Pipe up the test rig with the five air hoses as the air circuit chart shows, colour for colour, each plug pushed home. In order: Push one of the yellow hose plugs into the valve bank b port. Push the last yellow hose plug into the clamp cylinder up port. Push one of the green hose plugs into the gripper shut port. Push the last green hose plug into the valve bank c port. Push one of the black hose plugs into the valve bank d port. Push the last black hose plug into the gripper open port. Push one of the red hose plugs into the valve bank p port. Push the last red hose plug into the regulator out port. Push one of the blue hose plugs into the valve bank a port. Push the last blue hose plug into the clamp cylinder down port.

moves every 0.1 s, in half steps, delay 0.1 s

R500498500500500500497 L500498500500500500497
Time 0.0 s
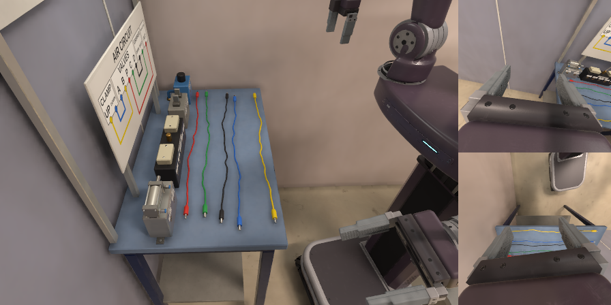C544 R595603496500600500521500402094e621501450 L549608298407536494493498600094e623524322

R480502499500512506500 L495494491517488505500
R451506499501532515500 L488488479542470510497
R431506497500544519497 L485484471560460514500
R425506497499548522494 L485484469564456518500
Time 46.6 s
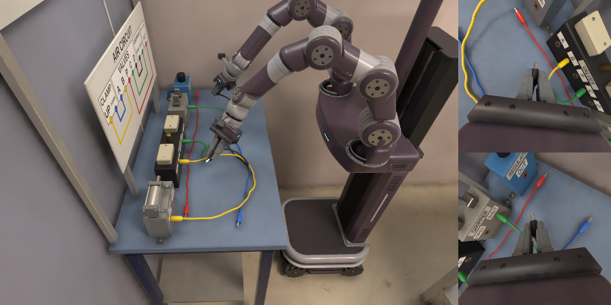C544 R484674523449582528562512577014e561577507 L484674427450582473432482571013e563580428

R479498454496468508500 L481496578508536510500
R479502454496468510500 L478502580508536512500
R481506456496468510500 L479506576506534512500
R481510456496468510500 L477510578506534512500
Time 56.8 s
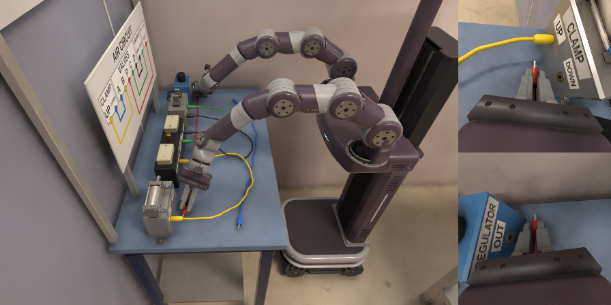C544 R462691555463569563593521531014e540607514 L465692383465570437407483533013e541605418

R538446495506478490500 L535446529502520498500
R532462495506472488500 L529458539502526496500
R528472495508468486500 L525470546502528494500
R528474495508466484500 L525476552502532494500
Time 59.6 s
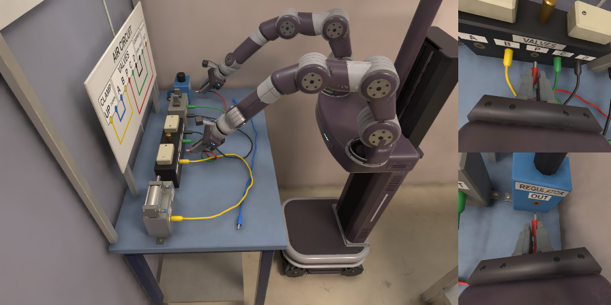C544 R467685548434573518485463592014e558599523 L467684442432572510506492600013e559597426

hold
R500498500500502502500 L500498498
R488496500500506504500 L494500498502496500500
R474496500500508506500 L486500496502492500500
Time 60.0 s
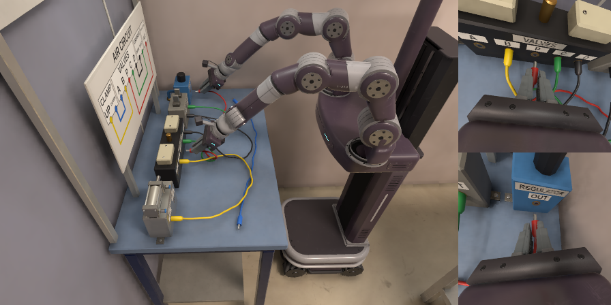C544 R467685548433572519487463592014e557600523 L467685442432573510505492600013e558597426

R474498500500506504500 L484502498
R482498500 L488500500
R492496500 L494498500
R496496498 L496496498
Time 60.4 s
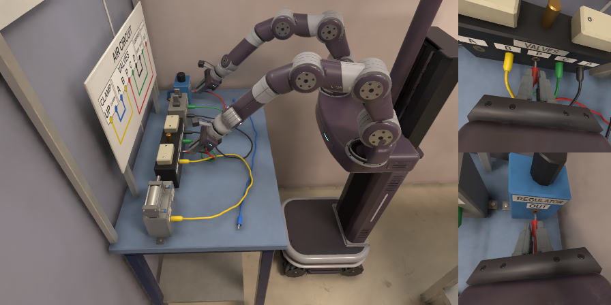C544 R461686548433571521491463592014e552600523 L464685442432573508502491600013e554597427

R494494498 L494496498
R492496498 L494498498
R490496498 L492500498
R486496498 L492502500
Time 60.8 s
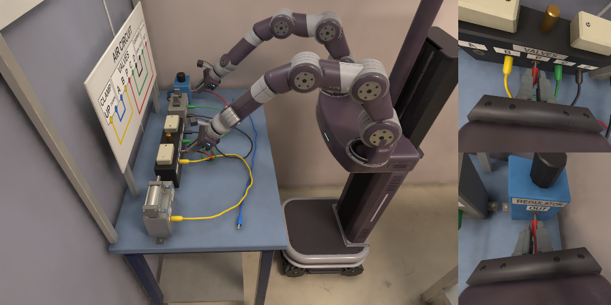C544 R461685548433571522491463593014e551599523 L462685442432573508502491600013e553597427

hold
hold
R496496498
R506496498
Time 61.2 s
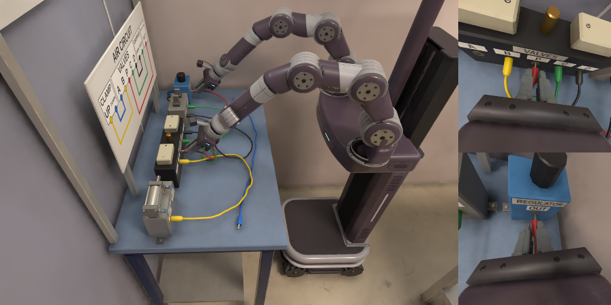C544 R461685548433571522491463592014e551599523 L462685442432573508502491600013e552597427

R508496498
hold
R500496500
R496498500
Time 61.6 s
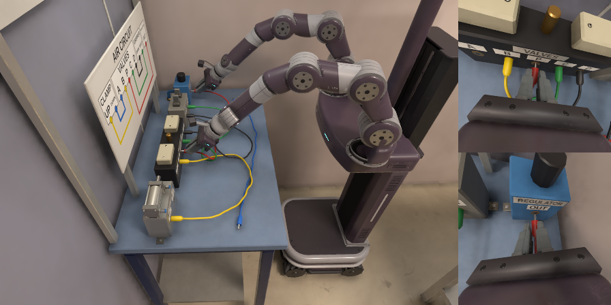C544 R462685548432571521491463592014e552600523 L462685442432573508502491600013e552597427

R494498498
R494498498
R490498498
R488496498
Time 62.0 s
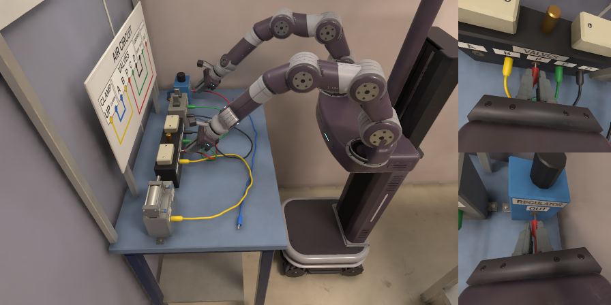C544 R461685548433571522491463592014e551599523 L462685442432573508502491600013e552597427

R486496498
hold
hold
R498502500
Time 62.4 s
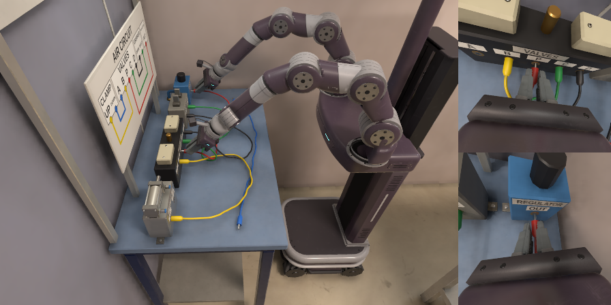C544 R461685548434572522491463593014e550598523 L462685442432573508502491600013e552597427

R506506502500500504500
R508506502
hold
R502496500
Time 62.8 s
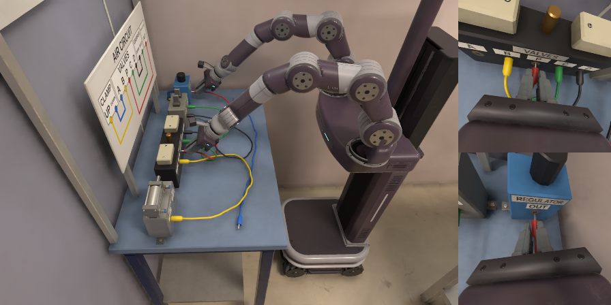C544 R462686548432570522491463593014e553601523 L462685442432573508502491600013e552597427

R498498498
R494498498
R492498498
R490498500
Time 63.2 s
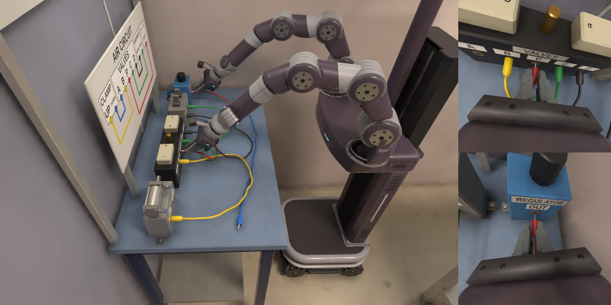C544 R461686548433571522491463593014e551601523 L462685442432573508502491600013e552597427

R488496500
R488496500
hold
hold
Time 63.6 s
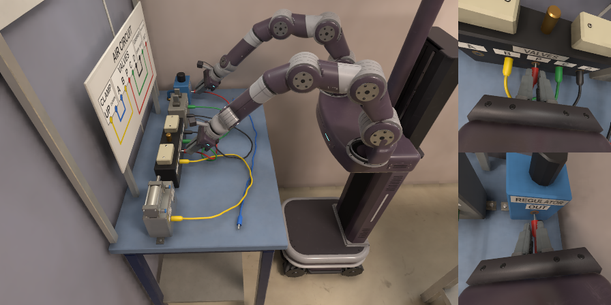C544 R461687548433571522491463593014e550600523 L462685442432573508502491600013e552597427

R498488496
R506484494500502504500
R508488494
hold
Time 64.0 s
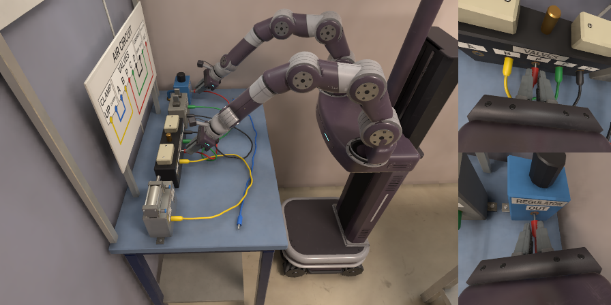C544 R461685548432570523493463593014e553599522 L462685442432573508502491600013e552597427

R500498500
R496500500
R494498498
R492496498
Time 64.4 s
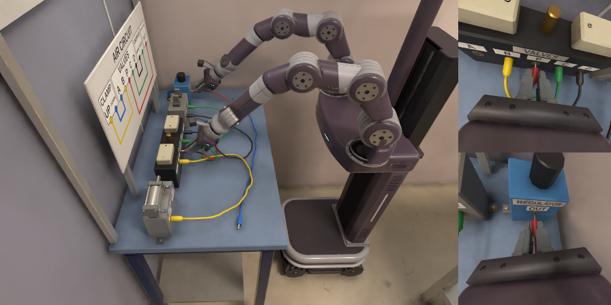C544 R461685548433570523493463593014e552599522 L462685442432573508502491600013e552597427

R490496498
R488496500
R486496500
hold
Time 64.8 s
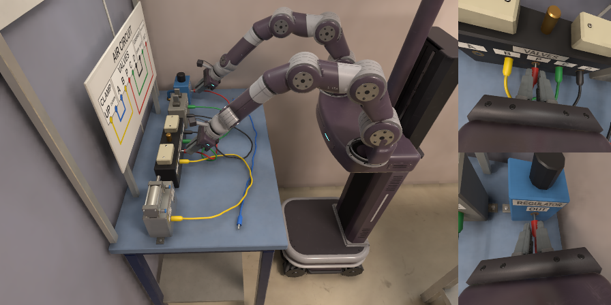C544 R461685548433571523493463593014e550598523 L462685442432573508502491600013e552597427

L498498500
hold
R488498500
R498506504
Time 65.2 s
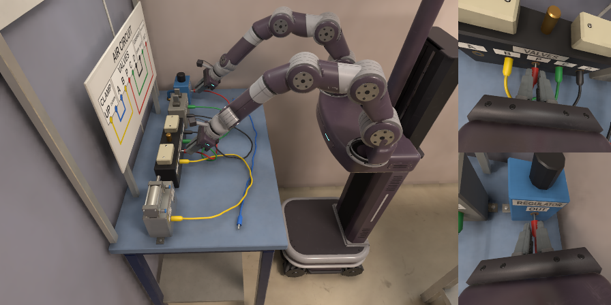C544 R461685548433571523493463593014e550598523 L462685442432573508502491600013e552597427

R506512506500500504500
R508512504500502502500
hold
R500498500
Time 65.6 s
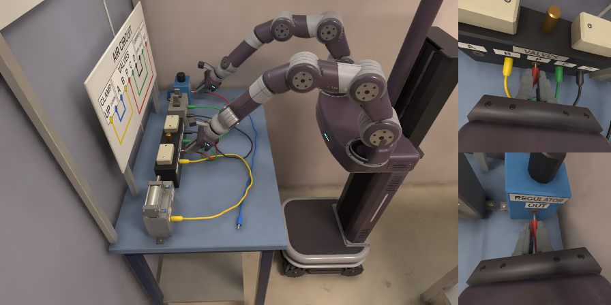C544 R462687549432570523494463593014e552602523 L462685442432573508502491600013e552597427

R496496500
R494498500
R494498498
R490498498
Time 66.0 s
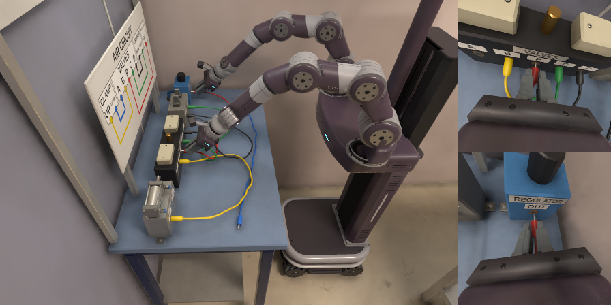C544 R461687549433570523494463593014e551601523 L462685442432573508502491600013e552597427

R488498498
hold
R488496500
hold
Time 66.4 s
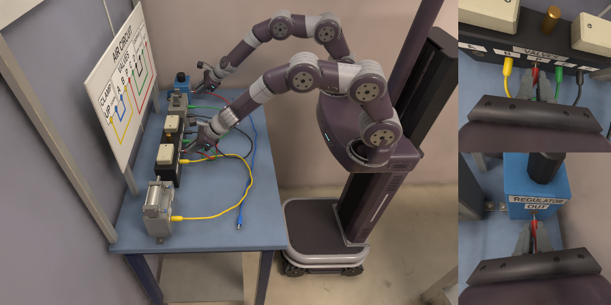C544 R461687549433571524494463593014e550600523 L462685442432573508502491600013e552597427

hold
R496496498502500504500 L498498500
R504496498
R506488494
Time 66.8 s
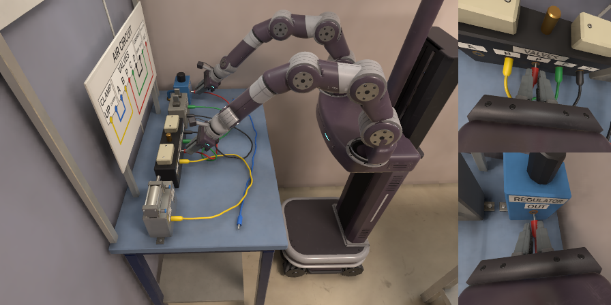C544 R461687549433570524495463593014e551601522 L462685442432573508502491600013e552597427

R508480494
R506484494
R502492498
hold
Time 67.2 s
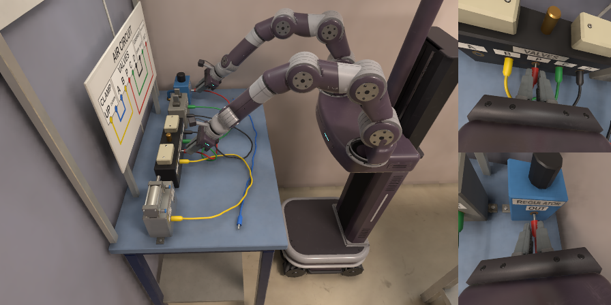C544 R462684548432570524494463593014e552599522 L462685442432573508502491600013e552597427

R500498500
hold
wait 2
R502496500
R500496500
